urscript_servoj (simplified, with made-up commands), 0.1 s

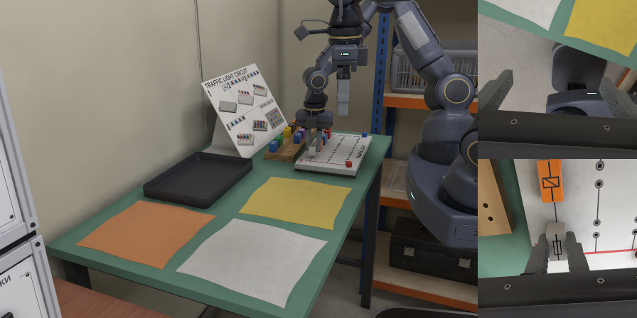R joints -7 33 -9 108 -23 41 119, 443 -218 63, 0 0 -100, -98 21 0, 21. L joints -30 2 -14 97 -19 86 19, 369 211 323, 0 0 -100, 0 -100 0, 110. Torso joints 496. Base. Camera 390 1112 550, 21 -91 -37, -98 -20 -4
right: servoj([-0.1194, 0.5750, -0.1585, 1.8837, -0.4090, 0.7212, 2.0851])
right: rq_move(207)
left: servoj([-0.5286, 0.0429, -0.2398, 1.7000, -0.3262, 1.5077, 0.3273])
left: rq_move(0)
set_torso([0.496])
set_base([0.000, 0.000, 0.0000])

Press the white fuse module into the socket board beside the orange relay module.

right: servoj([-0.1171, 0.5825, -0.1599, 1.8837, -0.4093, 0.7135, 2.0850])
right: rq_move(255)
left: servoj([-0.5284, 0.0442, -0.2400, 1.6987, -0.3259, 1.5079, 0.3267])
